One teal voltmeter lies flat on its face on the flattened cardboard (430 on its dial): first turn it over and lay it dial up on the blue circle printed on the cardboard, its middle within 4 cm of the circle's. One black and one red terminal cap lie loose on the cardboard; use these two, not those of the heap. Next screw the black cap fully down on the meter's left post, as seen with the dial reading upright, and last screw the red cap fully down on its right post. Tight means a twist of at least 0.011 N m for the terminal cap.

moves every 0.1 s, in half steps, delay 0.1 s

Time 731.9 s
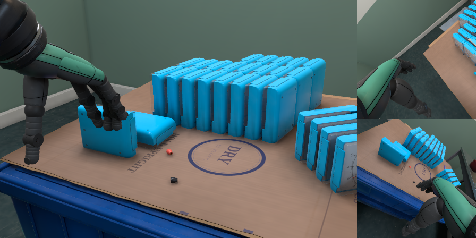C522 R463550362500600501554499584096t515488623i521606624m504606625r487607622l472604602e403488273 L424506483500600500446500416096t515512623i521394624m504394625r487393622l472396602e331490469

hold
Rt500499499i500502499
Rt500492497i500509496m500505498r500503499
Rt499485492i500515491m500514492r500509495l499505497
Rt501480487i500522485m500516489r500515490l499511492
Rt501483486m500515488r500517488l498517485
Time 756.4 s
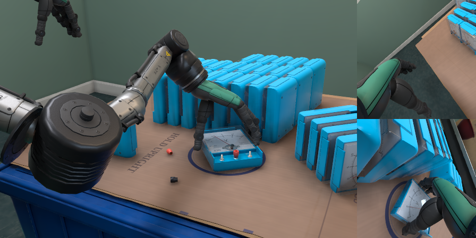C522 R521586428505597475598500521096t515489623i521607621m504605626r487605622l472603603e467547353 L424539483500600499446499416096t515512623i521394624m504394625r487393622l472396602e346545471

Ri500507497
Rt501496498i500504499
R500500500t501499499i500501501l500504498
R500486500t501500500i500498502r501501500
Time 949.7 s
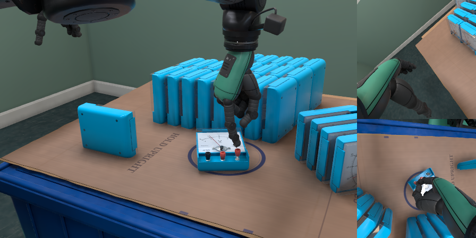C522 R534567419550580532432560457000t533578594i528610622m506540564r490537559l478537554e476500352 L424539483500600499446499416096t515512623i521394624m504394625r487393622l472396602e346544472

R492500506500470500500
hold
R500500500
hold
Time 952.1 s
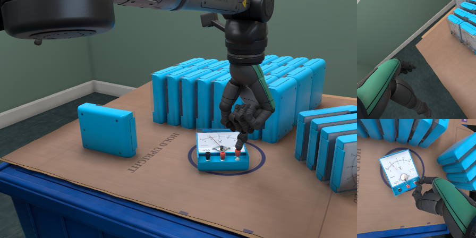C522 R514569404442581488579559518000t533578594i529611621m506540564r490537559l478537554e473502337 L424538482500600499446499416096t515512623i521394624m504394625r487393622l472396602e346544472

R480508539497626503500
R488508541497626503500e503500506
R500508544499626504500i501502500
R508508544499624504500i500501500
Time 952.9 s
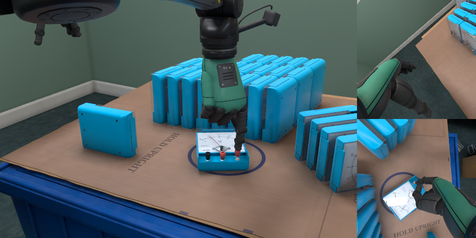C522 R520569422493581559512559420000t533578594i530612621m506540564r490537559l478537554e474497345 L424538482500600499446499416096t515512623i521394624m504394625r487393622l472396602e346544472

R527510509503576503500
R511510503503532503500i499502499
hold
Ri499501499
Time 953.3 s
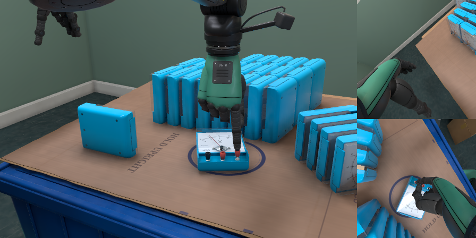C522 R524569423513581557484559421000t533578594i530612621m506540564r490537559l478537554e474495350 L424538482500600499446499416096t515512623i521394624m504394625r487393622l472396602e346544472

hold
R500508500i498500499
R501504499i498499500
R500498497
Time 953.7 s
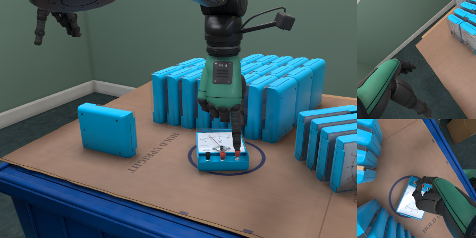C522 R524569423512581557484559421000t533578594i528610621m506540564r490537559l478537554e474495350 L424539483500600499446499416096t515512623i521394624m504394625r487393622l472396602e346545472

R500492497i499499500
R497486497503492500500
R483484492501452501500i501500500e498510473
R470486485501408501500e498518462
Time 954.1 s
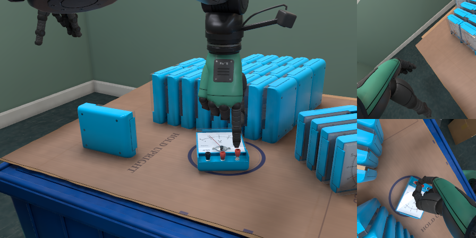C522 R523567422505580559494560420000t533578594i528609621m506540564r490537559l478537554e474496347 L424538483500600499446499416096t515512623i521394624m504394625r487393622l472396602e346544472

R467494477501382501500
R470498471501376501500
R475500465500376500500
R482500461501376501500
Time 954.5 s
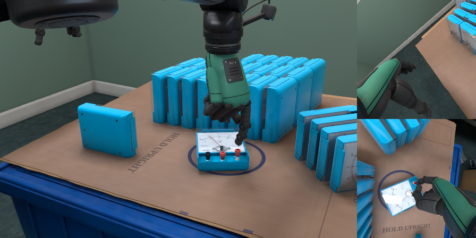C522 R515566416458580543556560443000t533578594i529610621m506540564r490537559l478537554e473500339 L424539483500600499446499416096t515512623i521394624m504394625r487393622l472396602e346544472

R492500456500376503500
R500500456499376501500
R512500459500376500500
R519502463501376501500
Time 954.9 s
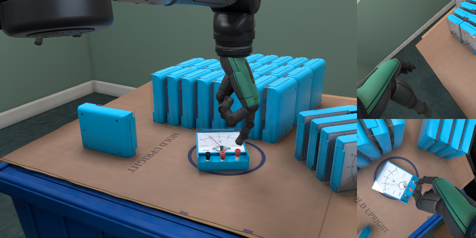C522 R514566405440580495580560506000t533578594i529610621m506540564r490537559l478537554e473500337 L424538483500600499446499416096t515512623i521394624m504394625r487393622l472396602e346544472

R527502468501376501500e508500521
R533500474501376501500e508500527
R538500483501376501500
R541500492500376500500
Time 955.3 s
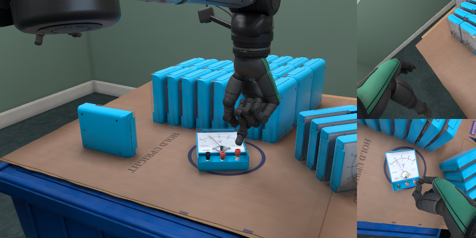C522 R522567398465580451546561565000t533578594i529610621m506540564r490537559l478537554e474500343 L424538483500600499446499416096t515512623i521394624m504394625r487393622l472396602e346544472

R542500502500376500500
R541502509501376501500
R537502519501374501500
R533500526501374501500
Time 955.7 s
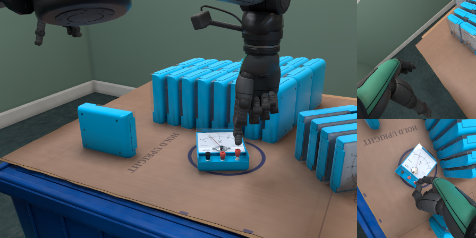C522 R532567399515580441479561577000t533578594i529610621m506540564r490537559l478537554e475499352 L424539483500600499446499416096t515512623i521394624m504394625r487393622l472396602e346544472

R526500533501376501500
R519500538501376501500
R510500542501376501500
R501500542501376501500
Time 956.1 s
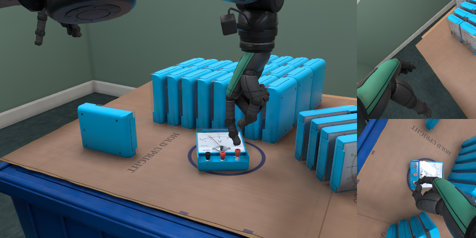C522 R538567410557580481424560524000t533578594i529610621m506540564r490537559l478537554e476499357 L424539483500600499446499416096t515512623i521394624m504394625r487393622l472396602e346544472

R491500541501376501500
R483500539501376501500
R473500532501376501500
R470500526501386501500e499510472
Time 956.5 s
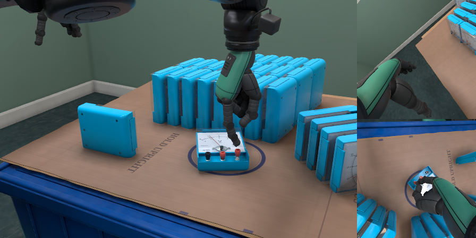C522 R534567418554580526428560464000t533578594i529610621m506540564r490537559l478537554e476499354 L424539483500600499446499416096t515512623i521394624m504394625r487393622l472396602e346544472

R479500516501426501500
R492500506499470501500
hold
hold
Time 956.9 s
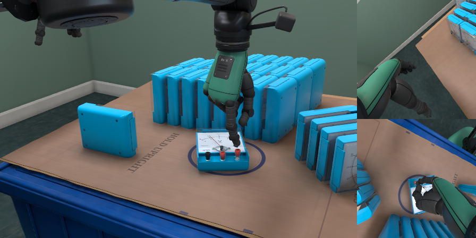C522 R531567421542580542444560443000t533578594i529610621m506540564r490537559l478537554e476500352 L424539483500600499446499416096t515512623i521394624m504394625r487393622l472396602e346544472

R503510500
R506520500501508499500
R517518491501548499500
R528508479501594499500i500499501
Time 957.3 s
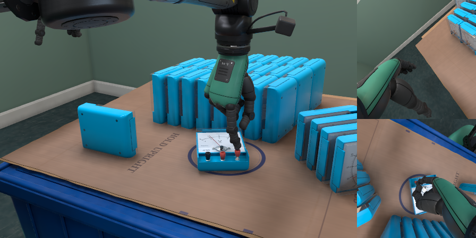C522 R533569420547580537437560451000t533578594i529608621m506540564r490537559l478537554e476501353 L424538482500600499446499416096t515512623i521394624m504394625r487393622l472396602e346544472

R532508469500620500500i500502500
R527508463501626499500
R519506457500626497500
R509506453500626497500i500504499
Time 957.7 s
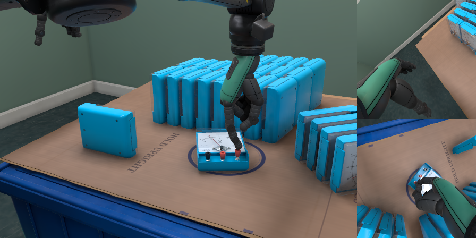C522 R538569411558581489421559515000t533578594i529607622m506540564r490537559l478537554e476500358 L424539483500600499446499416096t515512623i521394624m504394625r487393622l472396602e346544472

R499506452498624496500i500505498
R489506454498624496500
R479508458498626496500i500505498
R469508463497626497500i500505498
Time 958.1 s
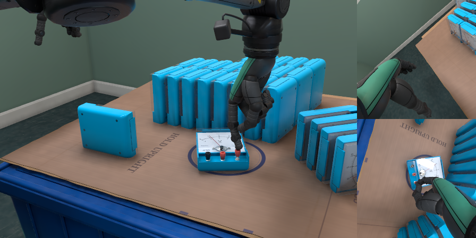C522 R534569400523581445469559574000t533578594i529608622m506540564r490537559l478537554e476500355 L424538483500600499446499416096t515512623i521394624m504394625r487393622l472396602e346544472

R464506471497626497500i500506498e497504456
R460506478497626497500e497504448
R456506488496626499500i500506498e494506451
R453508500496626499500
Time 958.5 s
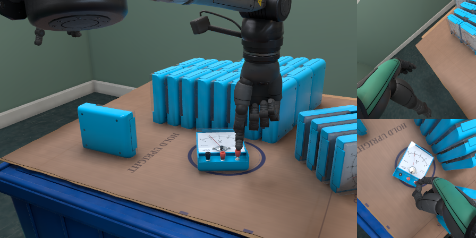C522 R525569397478581445529559576000t533578594i529609622m506540564r490537559l478537554e475501345 L424539482500600499446499416096t515512623i521394624m504394625r487393622l472396602e346545472

R456508511496626499500
R458508518496626502500i500505498
R465506528496626502500
R471508533496626502500
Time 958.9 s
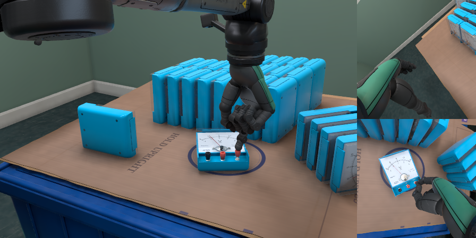C522 R515569402444581482577559526000t533578594i529610622m506540564r490537559l478537554e473502337 L424538482500600499446499416096t515512623i521394624m504394625r487393622l472396602e346544472

R481508540497626503500i500505498
R490508543497626503500
R500508544499626504500e506492520
R508508544499626504500e506492525
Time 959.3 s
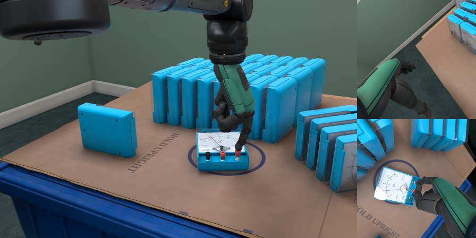C522 R513569413451581532569559458000t533578594i528611621m506540564r490537559l478537554e473501337 L424538482500600499446499416096t515512623i521394624m504394625r487393622l472396602e346544472

R518508539500626503500
R528508535500624503500
R536508526502624504500
R539508517502618504500i500503498
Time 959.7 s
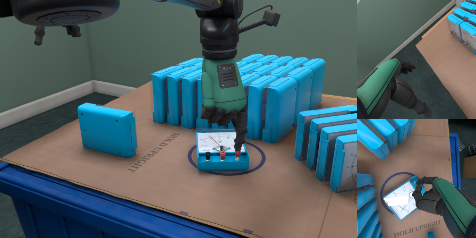C522 R520569422493580559512560421000t533578594i529611621m506540564r490537559l478537554e474497345 L424538482500600499446499416096t515512623i521394624m504394625r487393622l472396602e346544472

R527508509501578501500
R511508503501532501500i500502499
hold
hold
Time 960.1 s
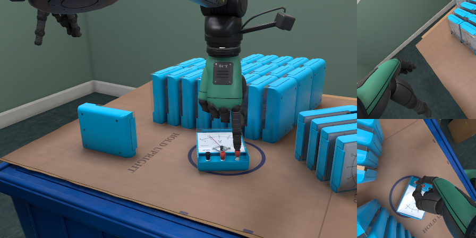C522 R524569423513581558484559421000t533578594i529611621m506540564r490537559l478537554e475496349 L424538482500600499446499416096t515512623i521394624m504394625r487393622l472396602e346544472

R501504499
R500500497i500502499
R500492497
R497486497503494500500i500501500
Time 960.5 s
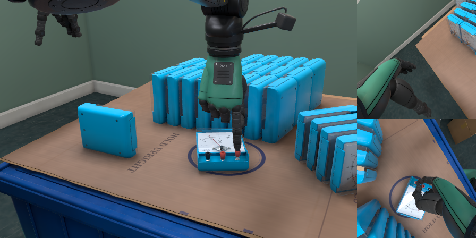C522 R524569422512580558484560421000t533578594i529612620m506540564r490537559l478537554e474496348 L424539483500600499446499416096t515512623i521394624m504394625r487393622l472396602e346545472

R483484492503452500500i500499501
R470488485501408501500i500498501
R467494477501382501500i500498501
R470498471500376500500
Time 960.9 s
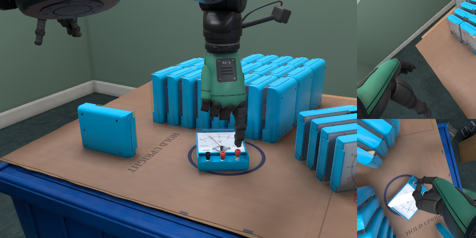C522 R519566420481580557526560425000t533578594i529611621m506540564r490537559l478537554e474497342 L424538482500600499446499416096t515512623i521394624m504394625r487393622l472396602e346544472

R474502464499376501500
R482500461499376501500
R493500458500376500500e500518483
R502500458501376501500
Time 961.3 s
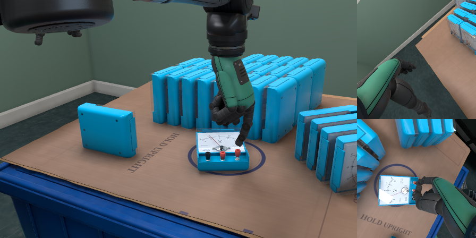C522 R514567409442580515578560481000t533578594i529610622m506540564r490537559l478537554e473501337 L424538483500600499446499416096t515512623i521394624m504394625r487393622l472396602e346544472

R512502459500376503500
R519500463500376500500
R527500468500376500500
R533500474500376500500
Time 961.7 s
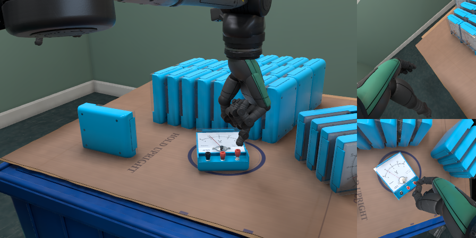C522 R518567401448580470569560540000t533578594i529610622m506540564r490537559l478537554e474500340 L424539483500600499446499416096t515512623i521394624m504394625r487393622l472396602e346544472

R538502483501376501500
R541502492501376501500
R541500500501376501500
R541500509503376500500
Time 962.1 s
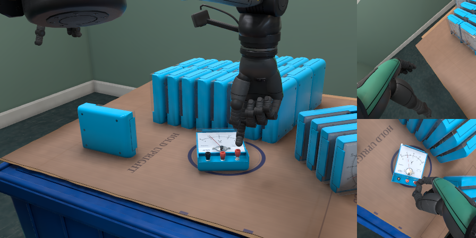C522 R527567397489580441514560579000t533578594i529610622m506540564r490537559l478537554e475499348 L424539483500600499446499416096t515512623i521394624m504394625r487393622l472396602e346544472

R537500519503374500500
R533500526501374499500
R526500533500376500500
R519500538500376500500e503512520
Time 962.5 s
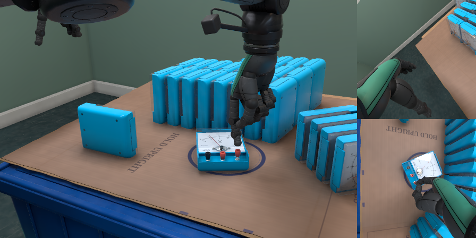C522 R537567404544580459442560555000t533578594i529610622m506540564r490537559l478537554e476499355 L424539483500600499446499416096t515512623i521394624m504394625r487393622l472396602e346544472

R510500542501376501500e500508508
R501502542501376501500
R491500541501376501500
R481502537500376500500
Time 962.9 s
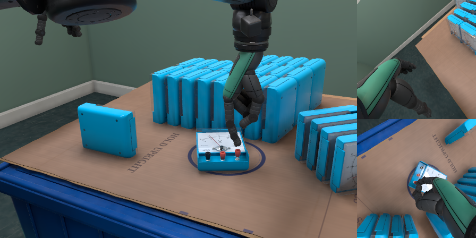C522 R538568414560580501420560499000t533578594i529610622m506540564r490537559l478537554e476500356 L424538482500600499446499416096t515512623i521394624m504394625r487393622l472396602e346544472

R474500533500376500500
R471498528500384500500
R479498516501426501500
R489500506501470501500
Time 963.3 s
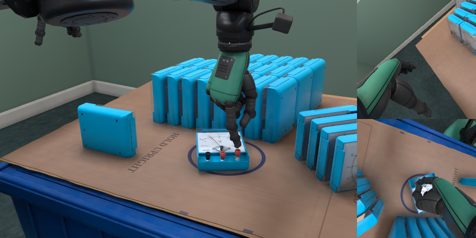C522 R532568421543580543444561444000t533578594i529610622m506540564r490537559l478537554e476500352 L424539483500600499446499416096t515512623i521394624m504394625r487393622l472396602e346544472

R499500501
hold
R500498500
hold
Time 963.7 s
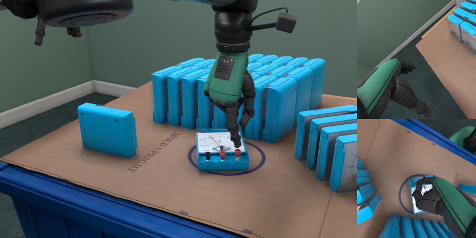C522 R532568421542580543444560443000t533578594i529610622m506540564r490537559l478537554e476500351 L424539483500600499446499416096t515512623i521394624m504394625r487393622l472396602e346544472

hold
hold
R499498499
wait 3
R501510501
R506518500497508500500
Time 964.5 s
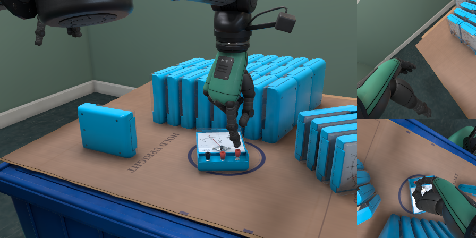C522 R532568421542580543444560444000t533578594i529610622m506540564r490537559l478537554e476500351 L424539483500600499446499416096t515512623i521394624m504394625r487393622l472396602e346544472

R517516491497548500500
R528510479499594499500
R532508469500618497500
R527508463500624497500i500502499
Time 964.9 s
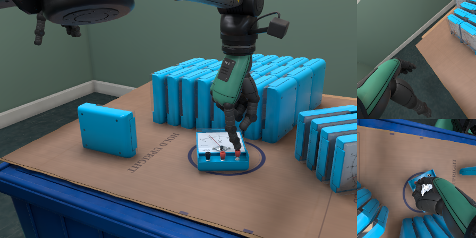C522 R536569417558580514422559479000t533578594i529608622m506540564r490537559l478537554e476500357 L424538483500600499446499416096t515512623i521394624m504394625r487393622l472396602e346544472

R517508456500626497500
R509506453501626496500e501506493
R499506452500626494500i500503499e502506483
R490506452498626496500i500504499e499502475
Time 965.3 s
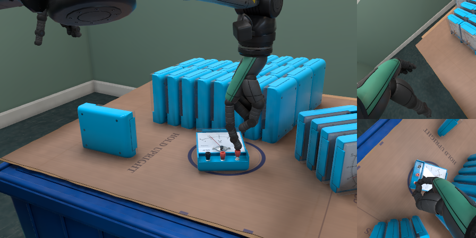C522 R537569405544580460440559554000t533578594i529608622m506540564r490537559l478537554e476500357 L424539482500600499446499416096t515512623i521394624m504394625r487393622l472396602e346544472

R481506457498626496500e501502467
R472506463497624497500i500504498
R464506471496624496500
R457506478496626496500
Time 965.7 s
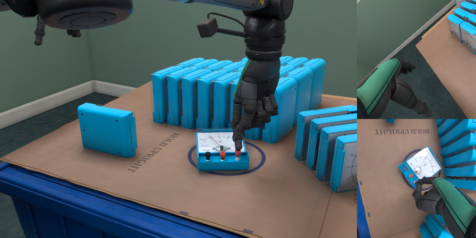C522 R531569398504580441494559580000t533578594i529609621m506540564r490537559l478537554e475500350 L424539482500600499446499416096t515512623i521394624m504394625r487393622l472396602e346544472

R456506488496626496500
R455506498496626499500
R455506510497626500500i499502500
R458506518497626500500
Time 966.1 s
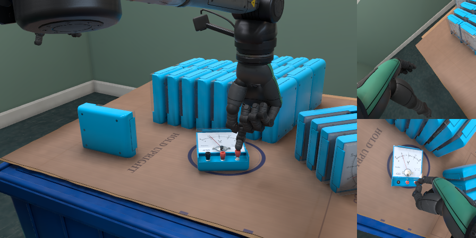C522 R518569399453581465564559549000t533578594i529609621m506540564r490537559l478537554e474501340 L424539483500600499446499416096t515512623i521394624m504394625r487393622l472396602e346544472

R464506526496626502500
R471506533496626502500i499503499
R481508540496626502500
R490508543497624500500e502498504
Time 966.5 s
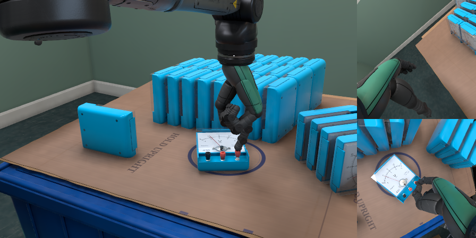C522 R513569408441581508580559491000t533578594i529610622m506540564r490537559l478537554e473501337 L424538483500600499446499416096t515512623i521394624m504394625r487393622l472396602e346544472

R500508544499624501500e503496514
R508508541500626503500i500503499e506490525
R519508538500626503500e507482534
R528508535500626503500e508486541
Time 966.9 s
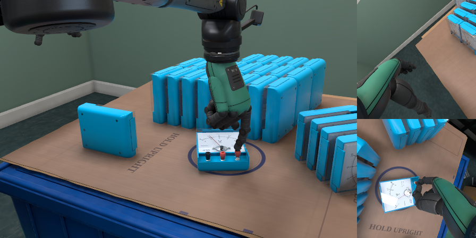C522 R516569418469581550545559433000t533578594i528610622m506540564r490537559l478537554e474499340 L424538482500600499446499416096t515512623i521394624m504394625r487393622l472396602e346544472

R536508526500626503500
R537508519500618503500i501503498
R527508509501576501500
R511508503501532501500
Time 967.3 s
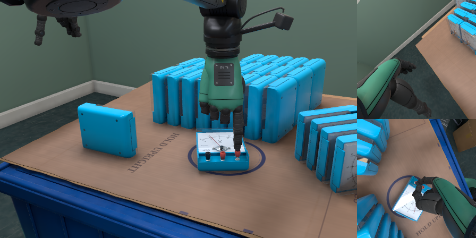C522 R524570423511581558486559420000t533578594i529610621m506540564r490537559l478537554e475496349 L424539483500600499446499416096t515512623i521394624m504394625r487393622l472396602e346544472

hold
Ri500501500
R500506500i500502500
R500502497i500501500
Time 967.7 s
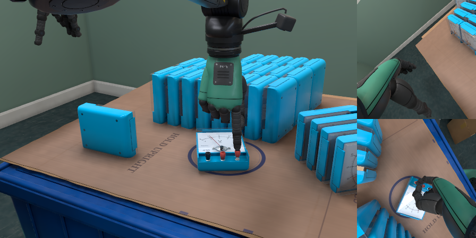C522 R524570423513581557484559421000t533578594i529610621m506540564r490537559l478537554e475496350 L424538483500600499446499416096t515512623i521394624m504394625r487393622l472396602e346544472

R500500497i500502499
R500492497i500502499
R496486496503492500500
R483484492503452500500i500500501
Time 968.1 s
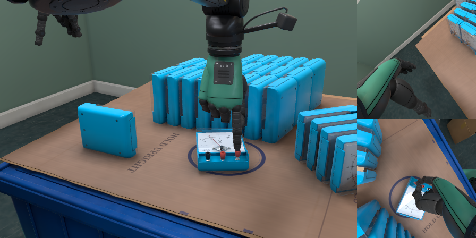C522 R524568422511580558485560421000t533578594i529611620m506540564r490537559l478537554e474496348 L424539483500600499446499416096t515512623i521394624m504394625r487393622l472396602e346544472

R470488485501406501500i500499501
R465494478501382501500i500498501
R468498470500378503500
R475500465499376501500
